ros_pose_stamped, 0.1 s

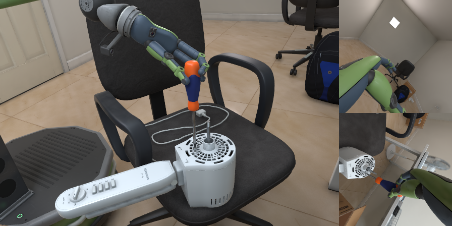R -2 -737 778, -54 -77 -35, 84 -46 -30, 16, tips 29 53 144, 22 89 145, 5 79 146. L 533 -86 1014, 38 -88 -27, -92 -36 -12, 118, tips 15 27 141, 23 -110 144, 6 -110 144. Camera -432 -980 987, 72 47 -52, 50 -86 -10
right_pose: {position: {x: -0.0018, y: -0.7374, z: 0.7779}, orientation: {x: 0.658, y: 0.489, z: -0.544, w: 0.178}}
right_gripper: {position: 0.0161}
right_thumb: {thumb_x: 0.0292, thumb_y: 0.0530, thumb_z: 0.1444}
right_index: {index_x: 0.0216, index_y: 0.0893, index_z: 0.1454}
right_middle: {middle_x: 0.0049, middle_y: 0.0791, middle_z: 0.1465}
left_pose: {position: {x: 0.5329, y: -0.0865, z: 1.0140}, orientation: {x: 0.638, y: -0.477, z: 0.524, w: 0.301}}
left_gripper: {position: 0.1181}
left_thumb: {thumb_x: 0.0151, thumb_y: 0.0275, thumb_z: 0.1409}
left_index: {index_x: 0.0232, index_y: -0.1102, index_z: 0.1438}
left_middle: {middle_x: 0.0061, middle_y: -0.1103, middle_z: 0.1437}

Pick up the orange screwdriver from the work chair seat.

right_pose: {position: {x: -0.0003, y: -0.7325, z: 0.7738}, orientation: {x: 0.696, y: 0.437, z: -0.556, w: 0.123}}
right_gripper: {position: 0.0012}
right_thumb: {thumb_x: 0.0287, thumb_y: 0.0849, thumb_z: 0.1320}
right_index: {index_x: 0.0235, index_y: 0.0720, index_z: 0.1442}
right_middle: {middle_x: 0.0068, middle_y: 0.0652, middle_z: 0.1427}
left_pose: {position: {x: 0.5329, y: -0.0866, z: 1.0140}, orientation: {x: 0.638, y: -0.478, z: 0.524, w: 0.301}}
